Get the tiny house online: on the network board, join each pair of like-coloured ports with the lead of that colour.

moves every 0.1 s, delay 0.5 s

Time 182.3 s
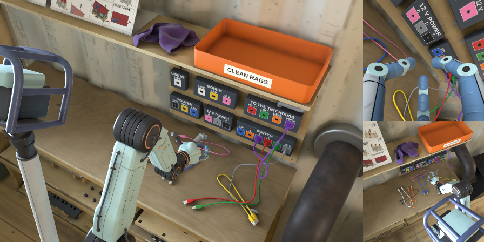C544 R522776505553534578583458462029t500478646i520512646m480511647e473676425

R452527522497500503500
R460526520497501503500
R467525519
R477523516499500501500
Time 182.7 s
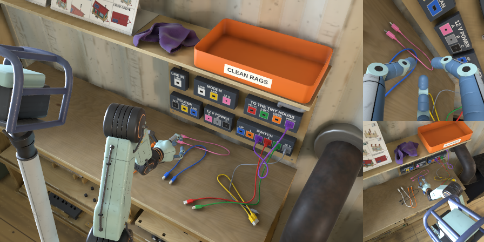C544 R497787514552542574584460464029t500478646i520512646m480511647e463680436

R487520513
R495512508
hold
R500500500
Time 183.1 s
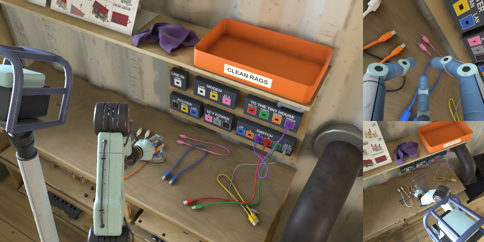C544 R476799523551549571585462464029t500478646i520511646m480511647e452688447

hold
R502501501
R509507506500501500500t500506498i492495496m509495496
R516513511500502500500t500502500i498499500m502499500
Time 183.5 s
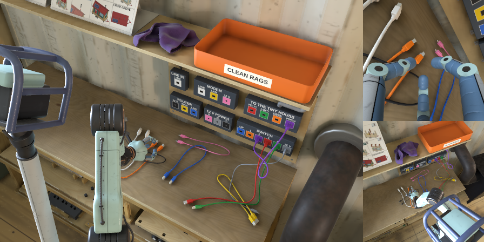C544 R469807529551550570586462464029t500478646i520511646m480511647e447696454

R516514513t500508497i489493495m512493495
R512511513t500498501i503501501m498501501
R508509510t500507498i491495496m509495496
R505510506t500496502i505503503m494504503
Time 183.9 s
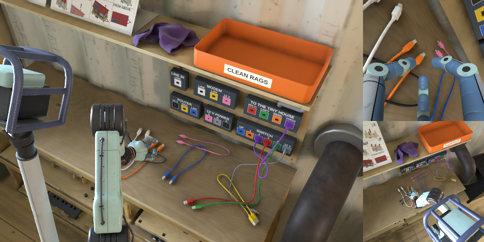C544 R469808529551550570586463465029t500478646i520511646m480511647e447696454

R503510504
R502508503m493504503
R501505502
hold
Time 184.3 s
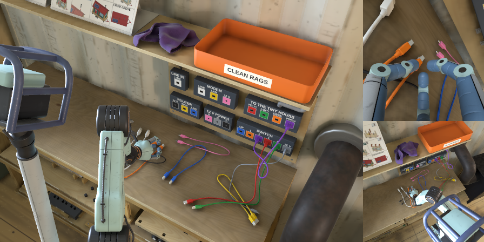C544 R476813534552550569585462463013t500484644i512507644m488506644e450702459

Rm497500501
Rm496500501
Rt500506500i496498500m501497501
R500502499t500510500m502497501
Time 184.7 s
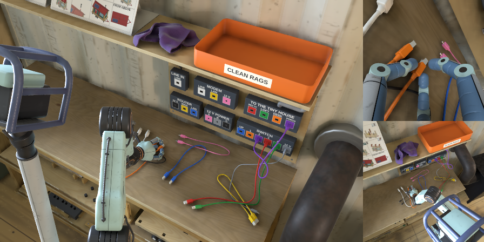C544 R477817537552550569585462463022t500480646i516509646m485510646e451706461

R500503498t500505500i496498500m503497500
R500503499t500505500i496498500m504496500
R500503500t500499500i496498500m499498500
Rt500501500i498499500m499497500
R500503500t500505498i495497498m505494497
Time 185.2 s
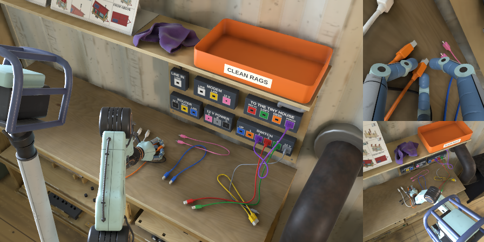C544 R477817537552550569585462463019t500482647i516509647m485510646e451706462

Rt500509496i492495495m509491495
R500502501t500511495i489493493m511489493
R500499501m510489493
R500497500
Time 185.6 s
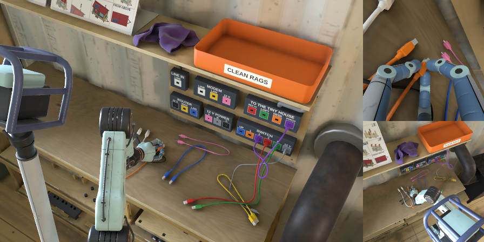C544 R477818536552550569585462463011t500487647i511507647m489510647e451706462

R500497500i493496496
Rt500507497i497499499m506491496
hold
hold
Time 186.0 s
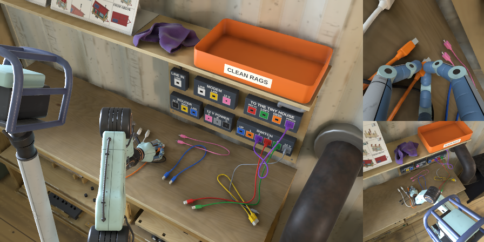C544 R477818536552550569585462463005t500489646i507504644m492510646e451707462

Ri497499498
R500497499t500509496i495497497m509490494
R499488498t500510495i494497496m510490493
R498477495501499500500
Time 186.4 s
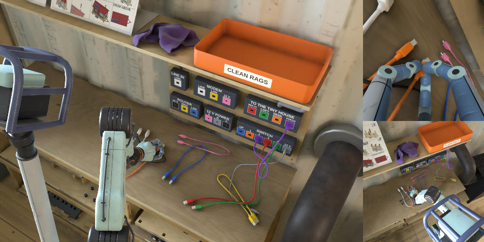C544 R477817536552550569585462463005t500488647i506503644m491510646e451706461

R499466491503497501500
R499459488505494501500
R500453486507491502500
R500449484509489503500t500510495m510490493
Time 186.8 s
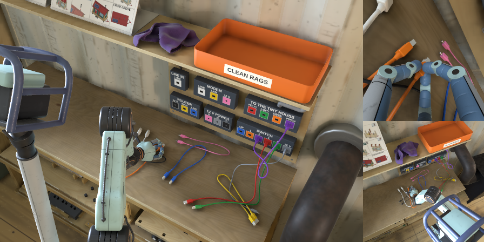C544 R477816536552550569585462463005t500488647i506503644m491510646e451705461

R501448484511488503500t500512494i492496495m512489492
R502449485512487503500t500513493i491495494m514488490
R502449485512486504500i490495494
R502449484512486505500t500513493m514487490
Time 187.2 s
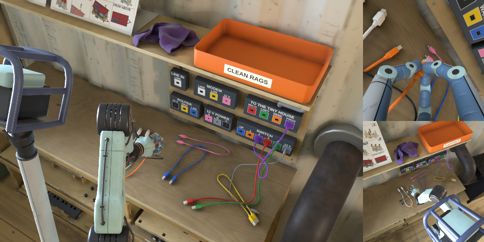C544 R476801532546546575588465467005t500488647i506503644m491509646e453694453

R502449484512485504500i491495494
R502449485512484503500
R501449486511484502500
R501449485510484501500
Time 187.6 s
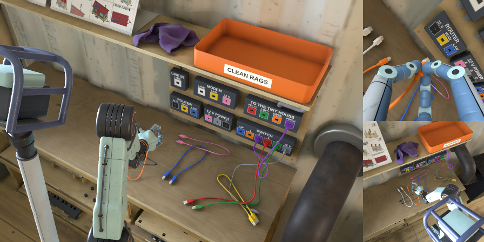C544 R476777525529534589594474479004t500489647i505503643m491510646e458679435

R502449485508484498500
R502449486507484495500
R502448486506485493500
R501449486504486490500
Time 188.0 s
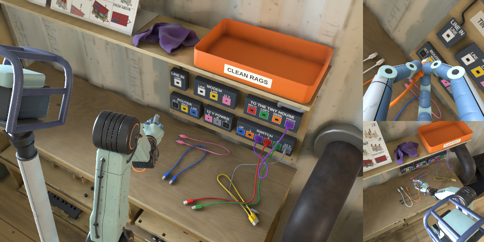C544 R476754518506519598598482498004t500489646i505503643m491509646e462669416

R501449485503488488500
R501452486503491487500
R501457488502493488500
R501463490502495490500
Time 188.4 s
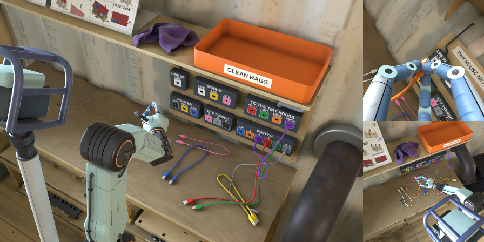C544 R477731511483508598595476518004t500489647i505503643m491509646e459664399

R500470492502497492500
R500479495501499495500
R500490497501500498500
Rt500512494i493496496m513488491
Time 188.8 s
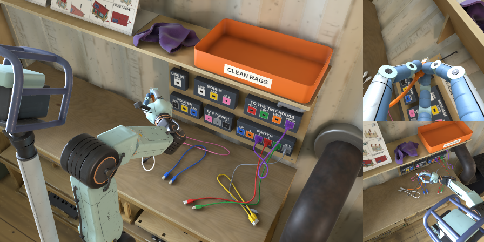C544 R477710505469508595586459531004t500489646i505503643m491509646e451662386

Rt500509495i496498498m510490493
hold
R501500500
R508500499500501500500t500510495
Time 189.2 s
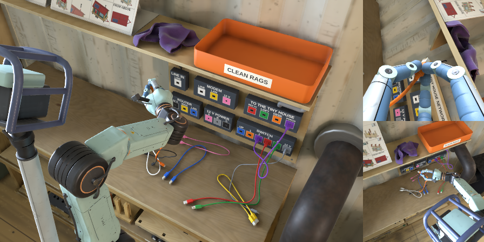C544 R477699501467510594580450533004t500489646i505503643m491509646e446662380

R518500497501502499500
R526502491503506498500
R532505483505511496500
R535508475506515493500i495498497m511489493
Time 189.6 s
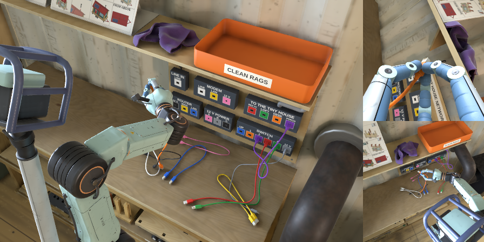C544 R477699501467509594580450533004t500488646i505503643m491509646e446662380

R539512470507519491500t500512494i494497496m512488491
R543517472507520490500t500513493i492496495m514488490
R545522478506520490500t500514493m515487490
R545530486504520489500
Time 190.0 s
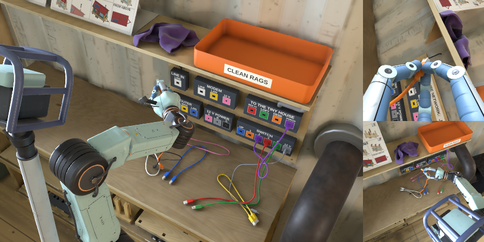C544 R486699498473507596581447526004t500488646i505503643m491509646e446662382

R541537493501518489500
R538543498498518488500
R535546501496518487500
R532546503493517486500
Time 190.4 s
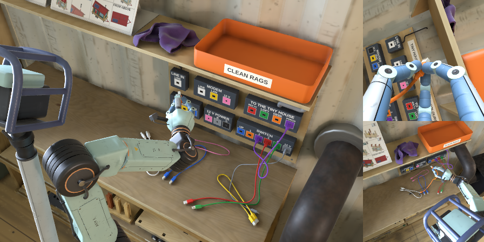C544 R504705487500498600576435499004t500489646i505503643m491509646e441663382

R530545505490516485500
R527544507488515484500
R525543509487514484500
R523541512486513484500
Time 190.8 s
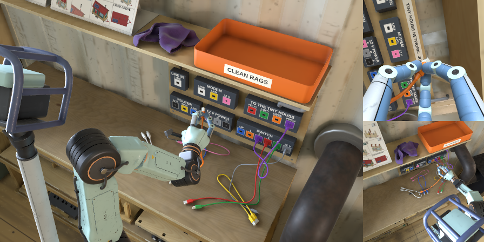C544 R523721484526495596560423479004t500489646i505503643m491509646e452663390

R522541514485512484500
R520539514484511485500
R519540515483511485500
R517542516482510485500
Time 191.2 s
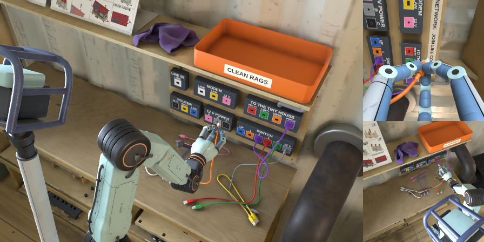C544 R536740486547499588536409480004t500489646i505503643m491510646e469666403

R516543517482509486500
R518545519482509486500
R520545521482509486500
R523538525485509487500
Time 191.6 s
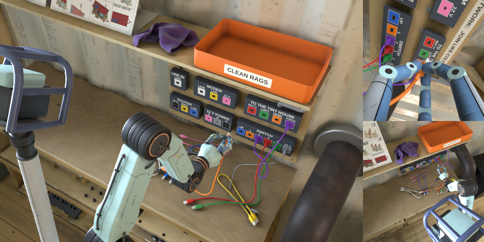C544 R547758492563505578511401498004t500489646i505503643m491510646e481675417

R526527529490508488500
R524515531495506490500
R520505529498503493500
R515500525
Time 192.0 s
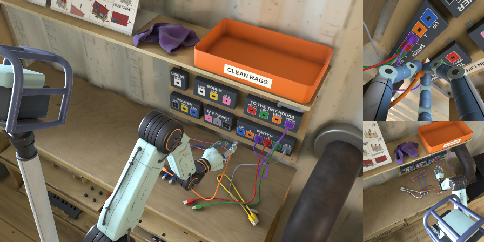C544 R555778500575509566490403524004t500489646i505503643m492510646e489688434

R511498520
R506498512501500500500t500512493i494497496m513487490
Rt500509495i497498499m510488493
hold
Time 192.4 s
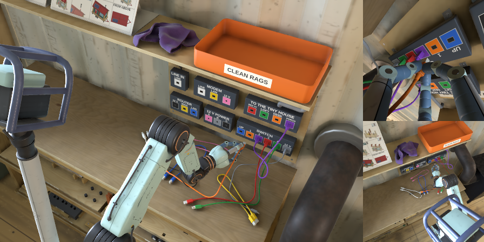C544 R566788512582504557478410538004t500489646i505503643m492510646e494705447

hold
hold
R501500503501498503500
R502501505503497506500i498499498m508489493
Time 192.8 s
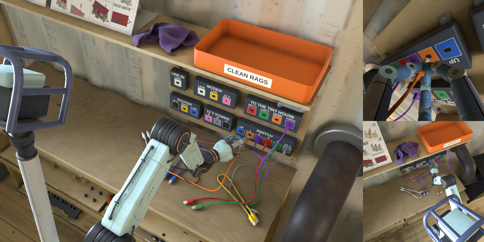C544 R570787519583502556477410538004t500489646i505503643m492510646e495710450

R503500504504497507500t500509496i498500499m508490494
R502499504503497506500
R502499502502498503500m507490494
R501500501i499500500
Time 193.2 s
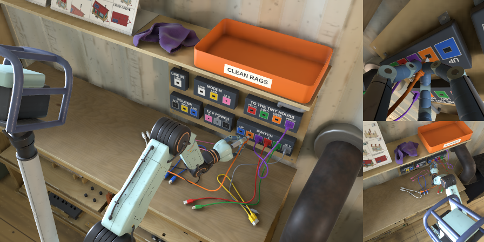C544 R569787519582502556477410537004t500488647i506503644m491509646e495710450

R501500501t500508496
R501499501
R501499501m507490495
R502500501
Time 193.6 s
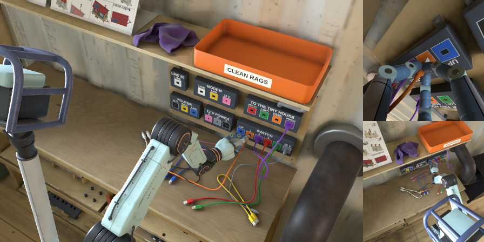C544 R570787521580507560484407532005t500488647i506503644m491509646e496708449

R503500502
Rt500509495i497499498m509489493
R503500502t500510495i496498498m510488493
R503500503i495498497m511488492
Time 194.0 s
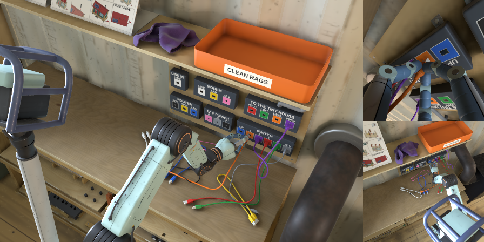C544 R571787521579507561484407532005t500488647i506503644m491509646e496708449

R503500503
R504500504
hold
R504501505
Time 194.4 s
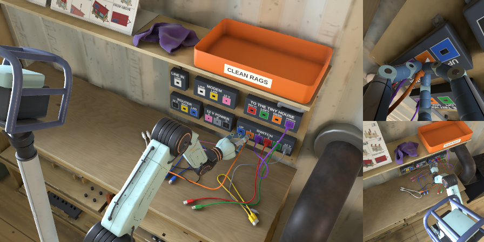C544 R571787521579507561484407532004t500488646i506503644m491509646e496708449

hold
hold
hold
R502501502
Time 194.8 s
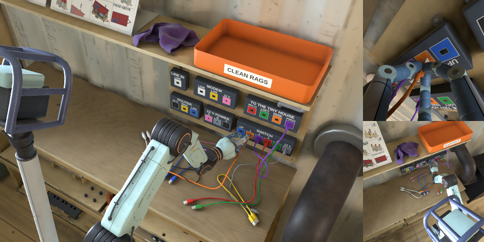C544 R571787522579507561484407532004t500489646i506503643m491509646e496708449

R500501500
R500501499
R501500498
R502500499501500499500
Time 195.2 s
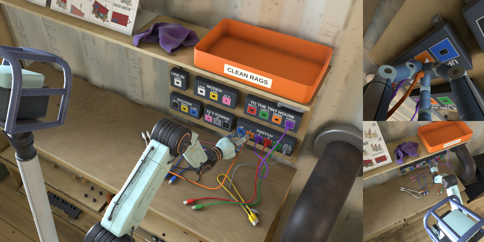C544 R571787522579507560484407532004t500489646i505503643m491509646e496709449

R501500501t500508496i500500501m507491495
R501500502500500500500
R501500502
Ri499500499
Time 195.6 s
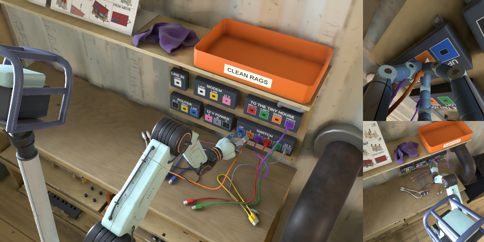C544 R571787521579507561484407532004t500488646i505503643m491509646e496708449

R502500502
Rt500509495i497499498m509490494
R502500502t500510495i496498498m510489493
R502500503t500511495
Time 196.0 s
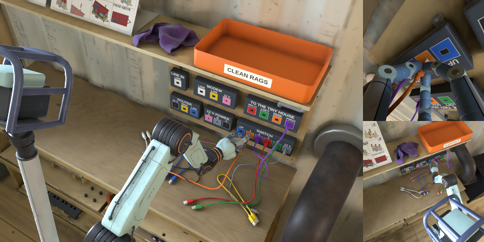C544 R572787522579506561483406531005t500488646i506503644m491509646e496709449

Ri496498498
R502500503
hold
R502500503
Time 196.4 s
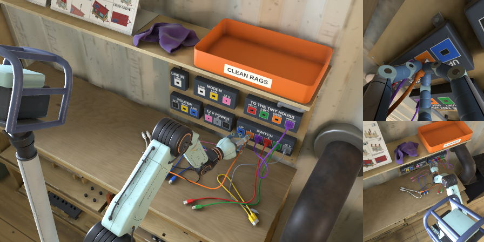C544 R572787522579506561483406531005t500488646i506503643m491509646e496709449

hold
hold
hold
Rt500513493i493496496m513487491
R502501504t500521487i484491488m522482482
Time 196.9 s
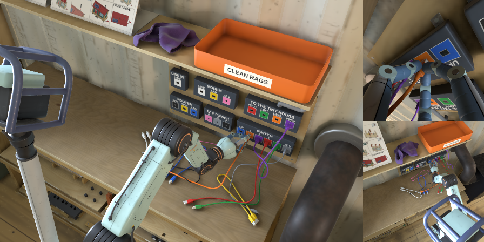C544 R572787522579506560483406531004t500488647i506503643m491509646e496709449

R503501506501499499500t500526483i478488482m527479476
R504501506
R505501506t500526483i478487482m528478475
R506501508i478487481
R506501509
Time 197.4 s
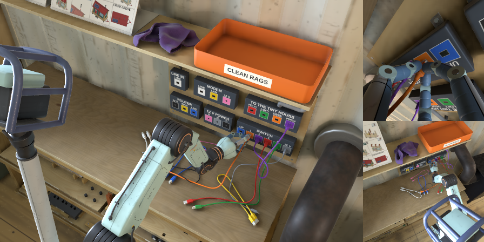C544 R572787523579506560483406531004t500488646i506502643m492509646e497709449

R507501509m526477475
R507500509i476487479m527478475
R508500510
R509501511
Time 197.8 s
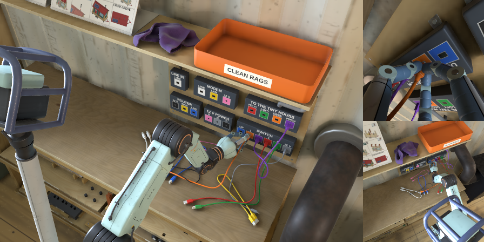C544 R572787524579504561482406530002t500489646i505502643m493510645e497711450

R508501510i478488481
Ri480489483m522478478
Rt500522486i478491482m517480482
hold
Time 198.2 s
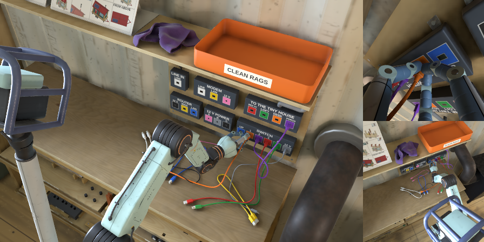C544 R573787525579504561482406530001t500489646i504501641m494510645e497711450

Rt500496502i505507505m490499505
R503499503i505506505
R500501500500500500500t500491501i510509504m487504504
R500502499t500487501i513511503m482506505
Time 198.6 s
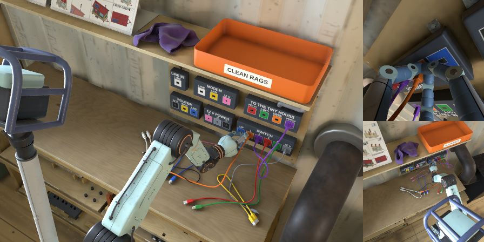C544 R573788526579505561482406530000t500492644i503498641m502509641e497712450

R499500497i512511503m479506505
R492497492t500494501i513511504m479505505
R484496489500500501500i511510503m482502503
R473494486498499501500i504503501m496497500
R465490484495499502500i500499500m503495500
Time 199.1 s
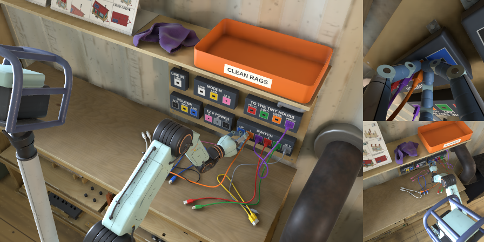C544 R573788526579505561482406530007t500486646i508501643m497511642e497712450

R461488484488498505500i498498500m506496499
R458487485480497508500
R459487487477495510500
R461488490477492511500
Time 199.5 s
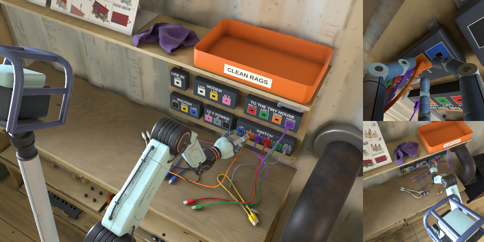C544 R568787523579506562483406530035t500477647i521513647m475516647e495709450

R463488493478489512500
R464489493479487513500
R464489494482485514500
R466489496485484514500
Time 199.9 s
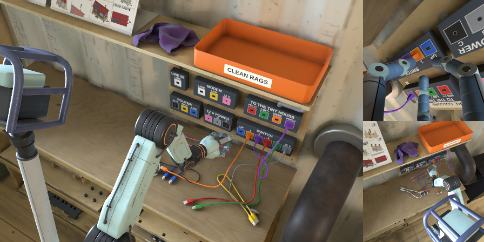C544 R550782516575525561489414549030t500477647i520512647m480512647e485693443

R473491497489484512500
R478493498492486510500
R482495497492488509500
R479493498492486510500
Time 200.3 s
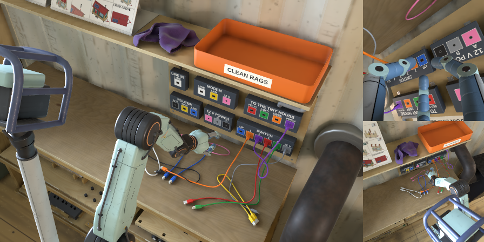C544 R534779512558556559492432572030t500477647i520512647m480512646e474678428

R473491499491482512500
R470490500488480511500
R471491499485480509500
R470492499482481506500
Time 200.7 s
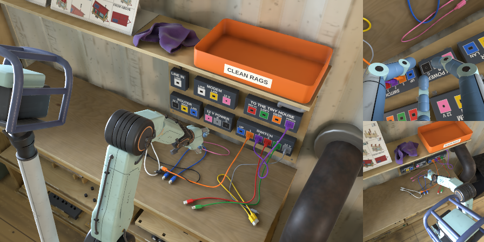C544 R522776510535573559486442580030t500477647i520512647m480512646e470672418

R470492500480482503500
R470492500479483500500
R470492500479484497500
R469492501479485494500
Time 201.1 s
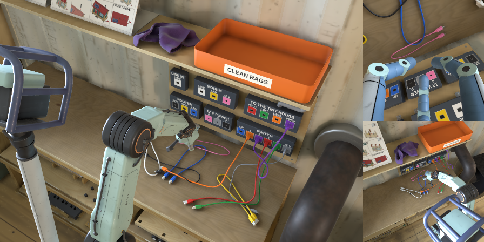C544 R510773509508585552472452583030t500477647i520511647m480512646e469670415

R468493501480486492500
R465492501481487490500
R462491500482488488500
R465492500487491490500
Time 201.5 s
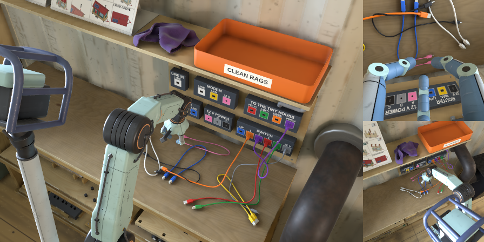C544 R496769508496597524451477584030t500477647i520511647m480512646e468672420

R470493500493495495500
R481495499
R492498499
hold
